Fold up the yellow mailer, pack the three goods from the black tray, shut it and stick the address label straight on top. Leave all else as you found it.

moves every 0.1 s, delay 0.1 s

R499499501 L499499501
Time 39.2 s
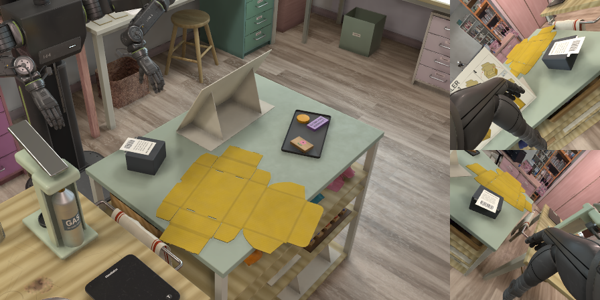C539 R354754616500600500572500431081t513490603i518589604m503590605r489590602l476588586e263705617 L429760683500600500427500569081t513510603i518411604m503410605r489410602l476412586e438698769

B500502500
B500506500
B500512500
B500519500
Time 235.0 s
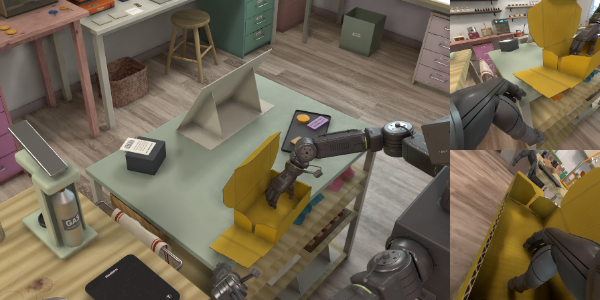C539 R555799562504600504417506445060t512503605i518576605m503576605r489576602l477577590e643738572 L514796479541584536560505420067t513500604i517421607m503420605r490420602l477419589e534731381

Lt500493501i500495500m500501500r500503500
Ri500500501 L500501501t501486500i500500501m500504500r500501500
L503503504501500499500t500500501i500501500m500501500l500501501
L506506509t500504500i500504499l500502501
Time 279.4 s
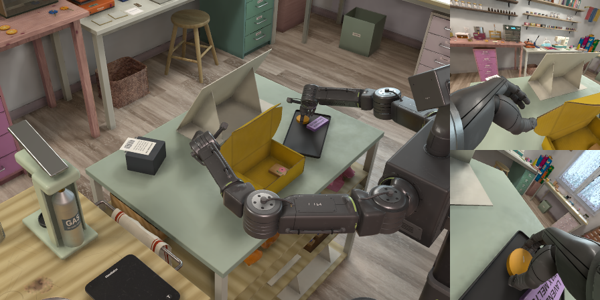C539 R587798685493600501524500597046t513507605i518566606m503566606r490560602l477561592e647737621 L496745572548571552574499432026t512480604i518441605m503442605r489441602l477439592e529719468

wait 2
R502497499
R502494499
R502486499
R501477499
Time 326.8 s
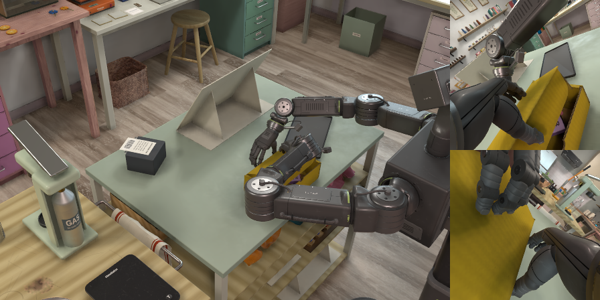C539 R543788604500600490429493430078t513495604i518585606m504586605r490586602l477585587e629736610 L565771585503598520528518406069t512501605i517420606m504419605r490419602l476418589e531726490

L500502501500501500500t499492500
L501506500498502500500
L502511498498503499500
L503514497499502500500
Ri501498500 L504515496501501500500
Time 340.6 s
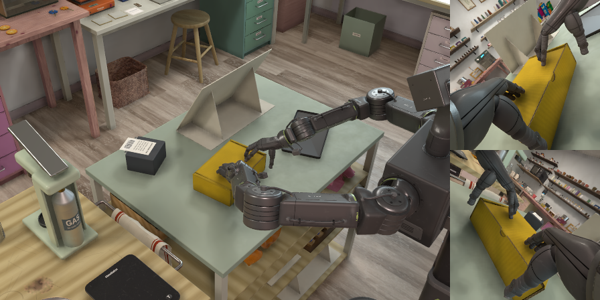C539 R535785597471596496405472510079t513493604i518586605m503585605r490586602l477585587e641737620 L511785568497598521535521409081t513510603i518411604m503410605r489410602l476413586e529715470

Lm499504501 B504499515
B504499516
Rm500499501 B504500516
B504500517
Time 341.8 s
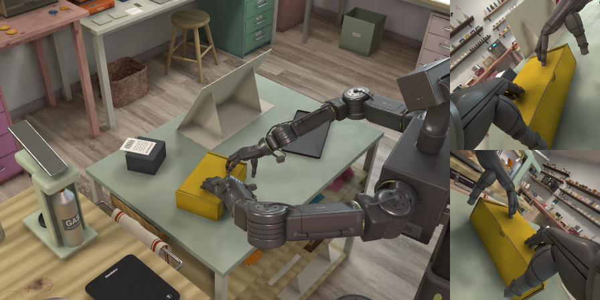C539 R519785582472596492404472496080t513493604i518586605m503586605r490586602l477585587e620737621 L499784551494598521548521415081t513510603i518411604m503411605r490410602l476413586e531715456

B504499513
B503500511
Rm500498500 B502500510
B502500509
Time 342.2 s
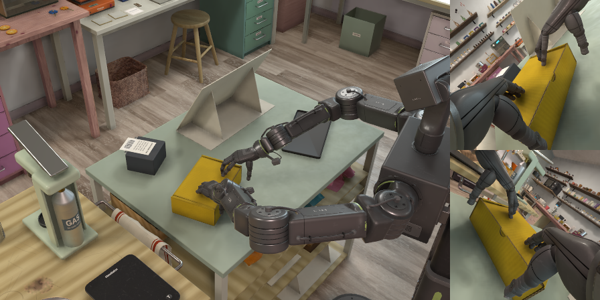C539 R515785578472596491404472492080t513493604i518586605m503586605r490586602l477585587e614737620 L496784546493598520551521417081t513510603i518411604m504410605r489410602l476413586e532715453

B502500507
B501500505
hold
hold
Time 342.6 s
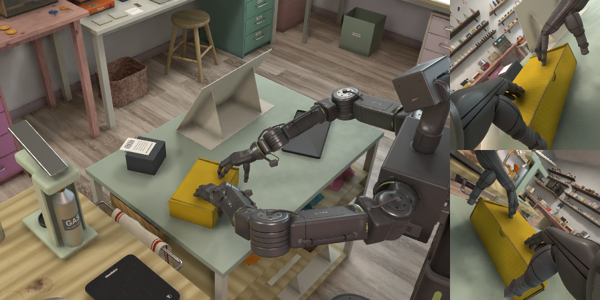C539 R513785576472596491405472490079t513493604i518586605m503585605r490586602l477585587e611737620 L495785543492598520553521418081t513510603i518411604m504410605r489410602l476413586e532715450

Lm499504500
hold
Rm501498501
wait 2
R501500500500500500500 L501500500500500500500
hold
Lm500503501
hold
Rm500499500
hold
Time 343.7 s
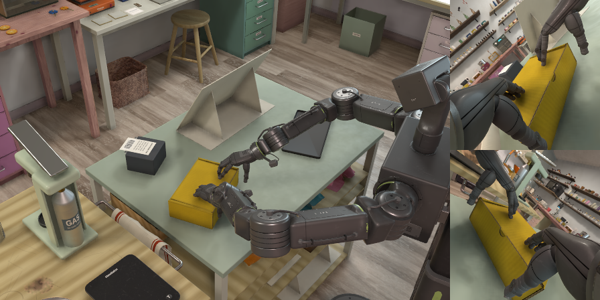C539 R513785576472596490405471490079t513493604i518586605m504586605r490586602l477585587e611737620 L495784543492598520553521418081t513510603i518411604m503411605r490410602l476413586e532716450

hold
hold
Lm500502501
hold
L501500500
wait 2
R495499503 L496500504
R489499507500501499500 L490500509499499500500m500501500
R479499514500502499500 L481500516499497500500
R471499519501503498500 L473499522498496499500
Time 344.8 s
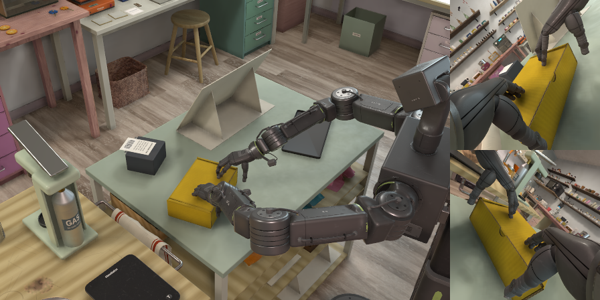C539 R511785577473596491404472491079t513493604i518586605m504585605r490586602l477585587e610736619 L493784544492598520553521418081t513510603i518411604m503411605r489410602l476413586e532715452

R466499523501503498500m499500500 L468499526498496499500e494500541
R465499524501503498500 L466499527498496499500
R466499523501503498500 L468499526498496500500m500501501
R468499521501503499500 L470499524498496500500
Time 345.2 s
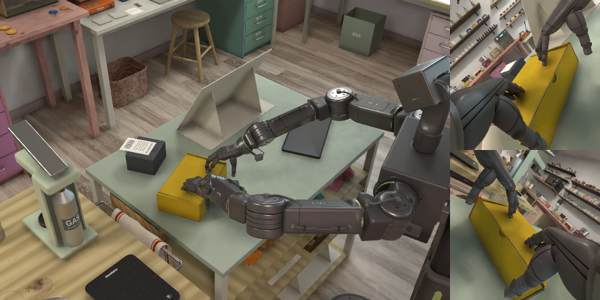C539 R501785584475596492404474493080t513493604i518586605m503586605r490586602l477585587e604734615 L483784552493598518557519420081t513510603i518411604m504411605r489410602l476413586e530714463

R474499518501503499500 L476499520
R480499514 L481500516499498500500
R488499509 L489500510
R494498504 L495499505500499500500
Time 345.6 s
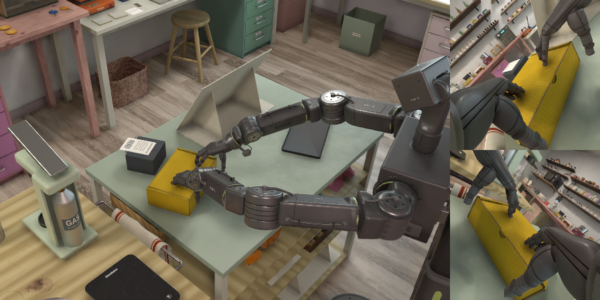C539 R492785589476597493403476495080t513493604i518586605m503586605r490586602l477585587e598733608 L475784558492598516559518421081t513510603i518411604m504410606r489410602l476413586e530718473

R499492501m500498501e496494497 L499493501
R502484501 L502484500500500500500m499501500
R508472501498499500500m501500500 L505472497502505498500
R517463503496498500500m500501500 L511461492505512497500m500499499
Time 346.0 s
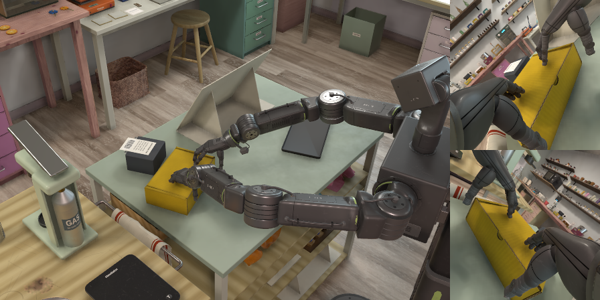C539 R491782590476597493403476496079t513493604i518586605m503584606r490586602l477585587e597732607 L474782559492598516560517422081t513510603i518411604m503411606r490410602l476413586e530718474

R533458505495497501500 L523455482508517496500
R548459507494498502500 L536454474510520496500e504497447
R562464508494498504500 L548458467509518497500e508492439
R571469508495499505500 L557463464507514498500
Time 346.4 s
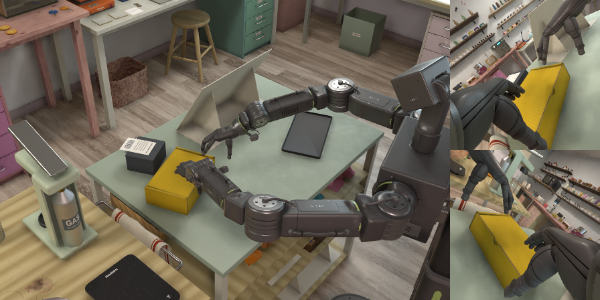C539 R500770592475596488404474495079t513493604i518586605m503585606r490586602l477585587e604726616 L481769554500597524547521414081t513510603i518411604m503410605r490410602l476413586e530717463

R576475507497500506500 L562469462504509499500
R578480506498501506500 L565475461
R579483504499502507500 L566480460501501500500
R579486503500503508500e573503525 L567483460499498501500
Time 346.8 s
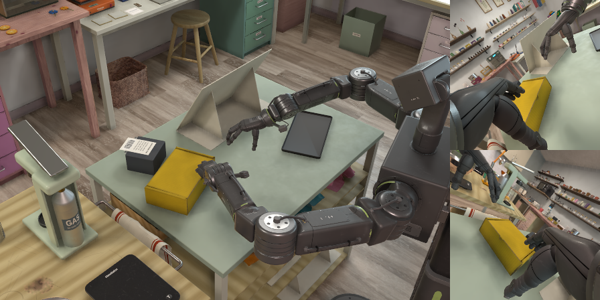C539 R523762594468594486406467496079t513493604i518586605m503585606r490586602l477585587e625723631 L499760542502596529539525411081t513510603i518411604m503410605r490410602l476413586e535712444

R578487501501504509500 L566486461498495501500
R577489499502504509500 L563489463497494502500e529499455
R569490497502504508500 L552492470498493502500e525500464
R557492497503504507500 L540495477498494502500e519503474
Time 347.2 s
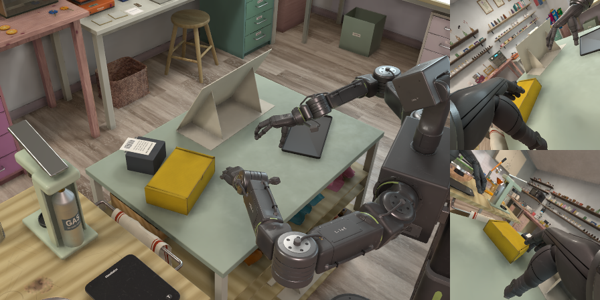C539 R546758594458590489409458500079t513493604i518586605m503585606r490586602l477585587e648725637 L518755530499596527542525413081t513510603i518411604m503410605r490410602l476413586e543710427

R538495497502503505500 L525497486e511502487
hold
hold
hold
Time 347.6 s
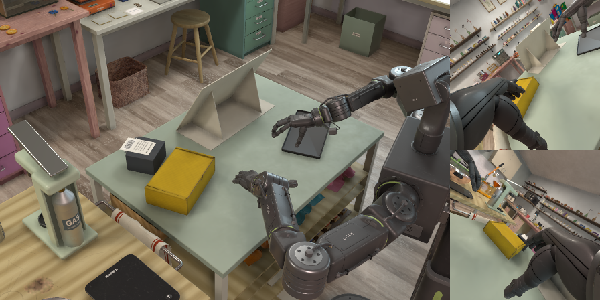C539 R558757593453588492412453502079t513493604i518586605m503585606r490586602l477585587e662726638 L526754525496597526546524414081t513510603i518411604m503410605r490410602l476413586e548711420

hold
L502499499
hold
hold
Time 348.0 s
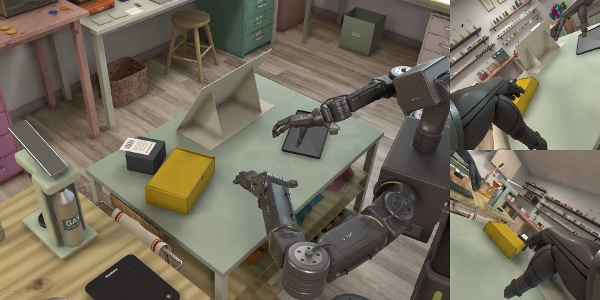C539 R558757593453588492412453502079t513493604i518586605m503585606r490586602l477585587e662726638 L526754525496597525546524414081t513510603i518411604m503410605r490410602l476413586e548711420

hold
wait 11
B499498502
B497495504
B494491507
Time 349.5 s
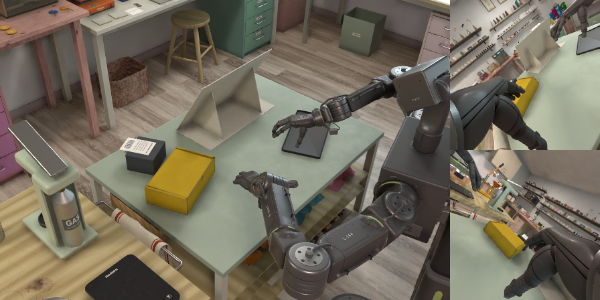C539 R558757593454588492411453501079t513493604i518586605m503585606r490586602l477585587e662726638 L526754525496597525546524415081t513510603i518411604m503410605r490410602l476413586e549711420

B491487509
B489483511
B488480514
R502500501 B486477517
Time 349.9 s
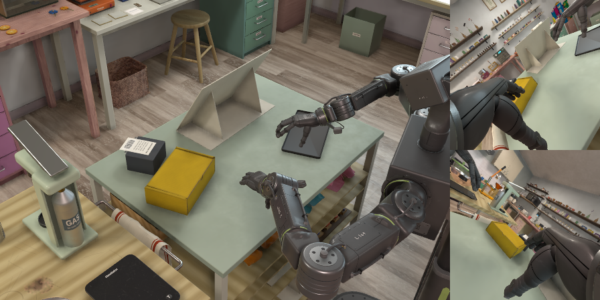C539 R562757594454588491412453499079t513493604i518586605m503585606r490586602l477585587e664726641 L532754525496597525548524416081t513510603i518411604m503410605r490410602l476413586e556711420

B483474519
B481470521
B480467523
B478464526
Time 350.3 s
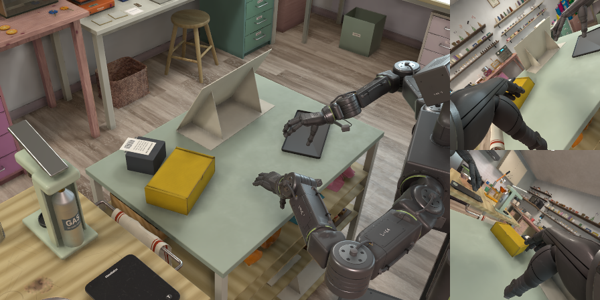C539 R569757595454588488412453494079t513493604i518586605m503585606r490586602l477585587e668726648 L543754525494597525553524419081t513510603i518411604m503410605r490410602l476413586e572711422

B476461528
B474458530
B473455531
B471452533
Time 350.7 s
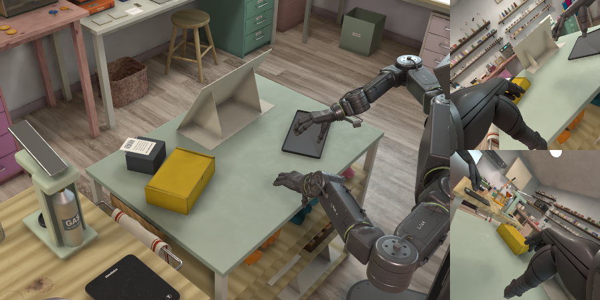C539 R578757599456588484413453486079t513493604i518586605m503585606r490586602l477585587e673726659 L559754526492597525560524424081t513510603i518411604m503410605r490410602l476413586e596711425

B470450535
B468448537
B467445539
B466443541
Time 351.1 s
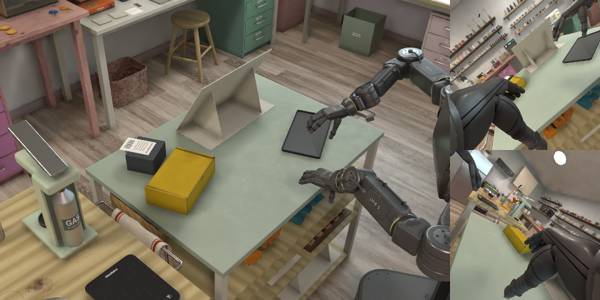C539 R591757604457588480414453477079t513493604i518586605m503585606r490586602l477585587e678726673 L578754530490597524567524430081t513510603i518411604m503410605r490410602l476413586e625711433

B465441542
B464440542
B463438543
B463437545
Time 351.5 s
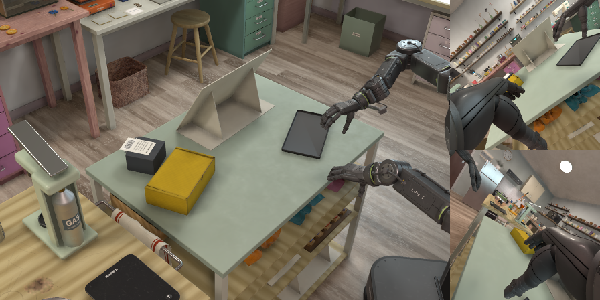C539 R604757611460588474418453467079t513493604i518586605m503585606r490586602l477585587e682726691 L601754536487597522575524439081t513510603i518411604m503410605r490410602l476413586e659711446

B462435546
B461434546
B460434546
B461433547
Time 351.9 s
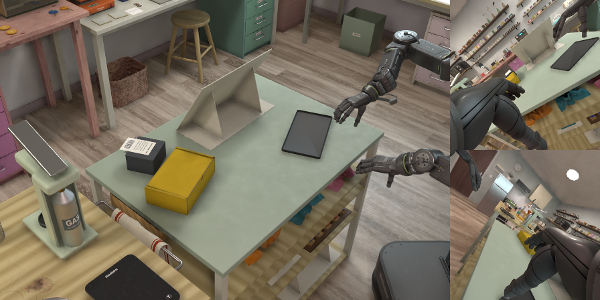C539 R617757622464588469423453456079t513493604i518586605m503585606r490586602l477585587e684726711 L624754547484597520583524450081t513510603i518411604m503410605r490410602l476413586e693711465

B461433548
B460432548
B460433547
B460432547
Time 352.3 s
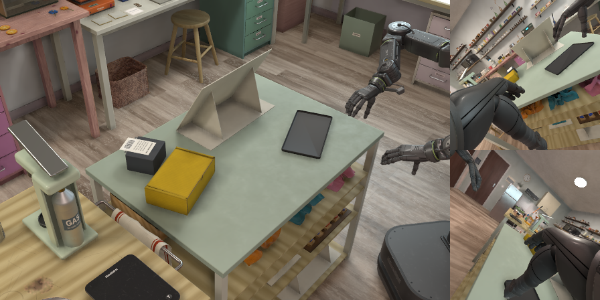C539 R629757634469588465430453446079t513493604i518586605m503585606r490586602l477585587e683726731 L647754560481597518589524462081t513510603i518411604m503410605r490410602l476413586e727711489

B460433547
B461433547
B462435546
B462436546
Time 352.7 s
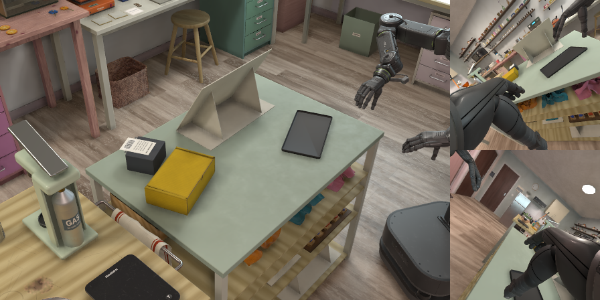C539 R640757648474588461438453437079t513493604i518586605m503585606r490586602l477585587e680726751 L668754577479597515594524474081t513510603i518411604m503410605r490410602l476413586e756711518

B462437545
B463437544
B464439542
B465441541
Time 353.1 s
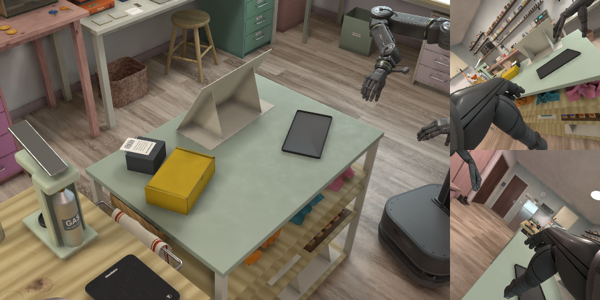C539 R648757662479588458447453429079t513493604i518586605m503585606r490586602l477585587e674726770 L684754596477597512596524487081t513510603i518411604m503410605r490410602l476413586e780711548

B466443540
B467445539
B468448537
B470450536
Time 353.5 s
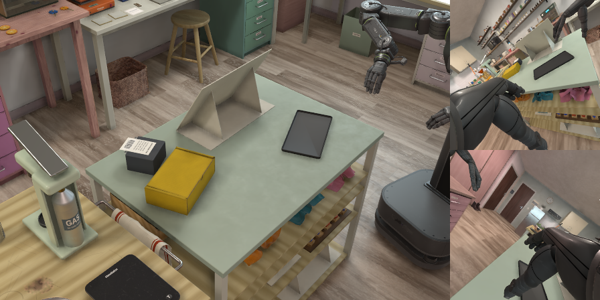C539 R653757675484588455456453424079t513493604i518586605m503585606r490586602l477585587e666726786 L697754614476597509597524498081t513510603i518411604m503410605r490410602l476413586e798711579

B471452534
B473455532
B474458530
B476461528
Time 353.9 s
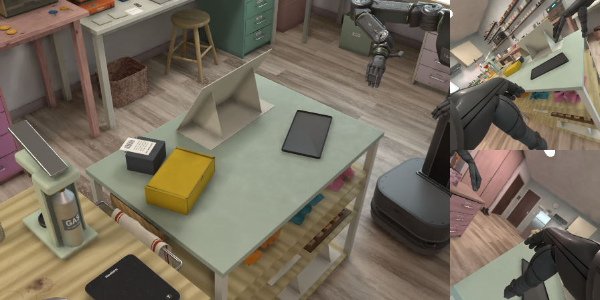C539 R656757687489588454463453420079t513493604i518586605m503585606r490586602l477585587e658726799 L706754630475597507597524508081t513510603i518411604m503410605r490410602l476413586e811711606

B477464526
B479467523
B481470521
B484473519
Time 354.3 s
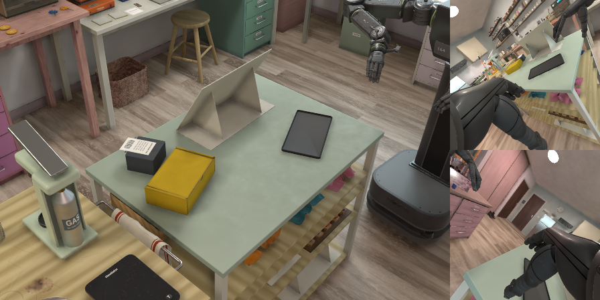C539 R658757696492588453469453417079t513493604i518586605m503585606r490586602l477585587e652726808 L712754643475597505596524515081t513510603i518411604m503410605r490410602l476413586e818711627

B486476517
B487480514
B489484512
B492487510
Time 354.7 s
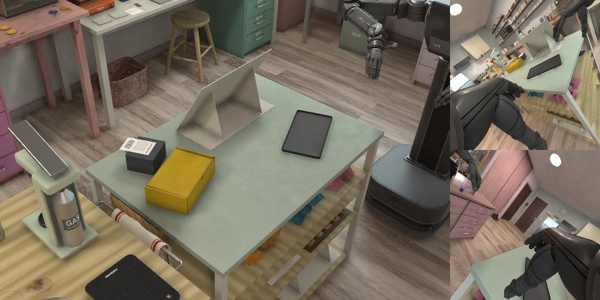C539 R659757702495588453473453416079t513493604i518586605m503585606r490586602l477585587e647726814 L715754652475597504595524519081t513510603i518411604m503410605r490410602l476413586e822711642

B494491507
B496494504
hold
B500497501
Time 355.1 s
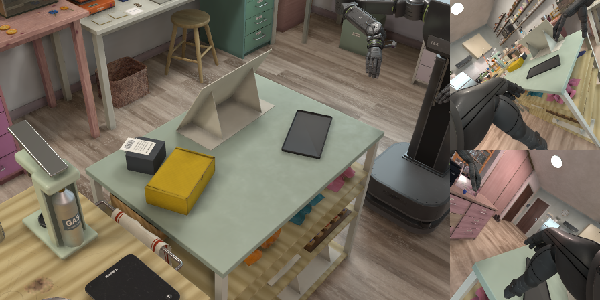C539 R659757704495588453475453415079t513493604i518586605m503585606r490586602l477585587e645726816 L716754655475597503595524521081t513510603i518411604m503410605r490410602l476413586e824711648

B499495502
B498490504
B497485505
B497481507
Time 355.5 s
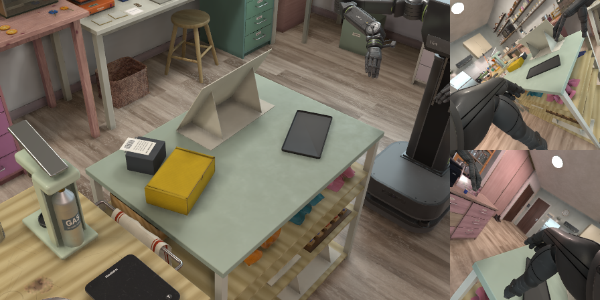C539 R659757705496588453476454415079t513493604i518586605m503585606r490586602l477585587e643726817 L716755656474597503595524522081t513510603i518411604m503410605r490410602l476413586e824711650

B496477508
B495473510
B494469511
B494465513
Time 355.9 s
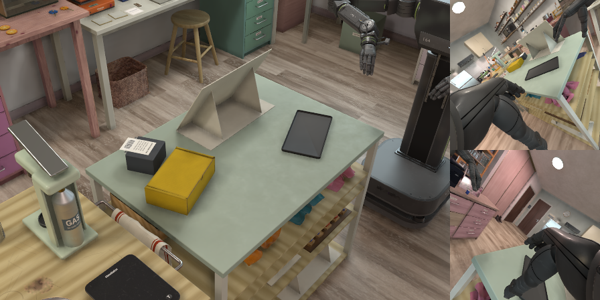C539 R654757711497588453478453414079t513493604i518586605m503585606r490586602l477585587e636726822 L713754663474597503594524524081t513510603i518411604m503410605r490410602l476413586e821711659

B493461514
B492457516
B492454517
B492451518
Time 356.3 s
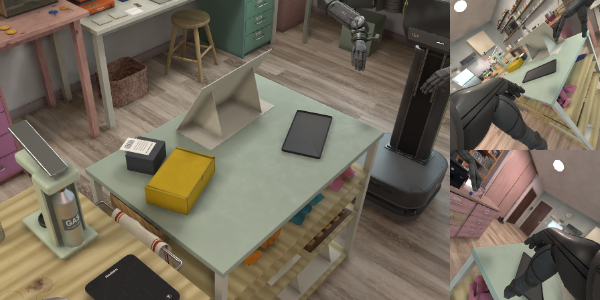C539 R646757720499588453481453413079t513493604i518586605m503585606r490586602l477585587e625726830 L707754675474597502593524528081t513510603i518411604m503410605r490410602l476413586e816711675

B491448519
B490444520
B489441521
B489438522
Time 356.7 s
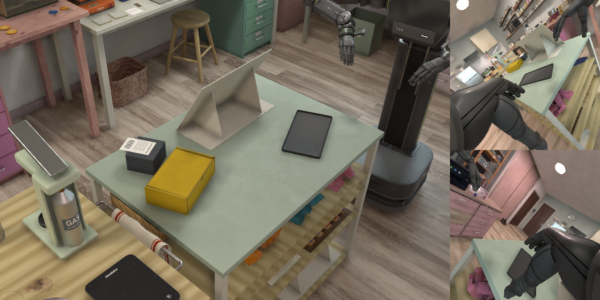C539 R636757731501588453486453413079t513493604i518586605m503585606r490586602l477585587e608726840 L699754690474597500591524534081t513510603i518411604m503410605r490410602l476413586e808711695

B489436523
B489434524
B489432525
B488430526
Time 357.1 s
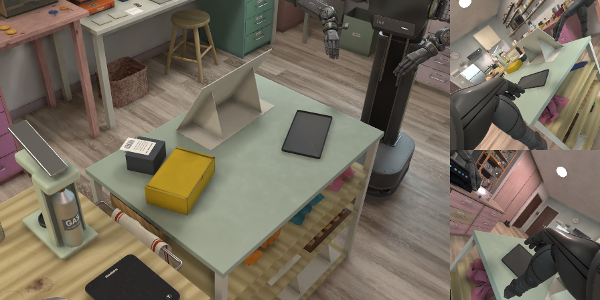C539 R622757745505588453492453412079t513493604i518586605m503585606r490586602l477585587e588726851 L688754708474597498589524540081t513510603i518411604m503410605r490410602l476413586e796711720

B488428526
B488426526
B488425527
B487424528
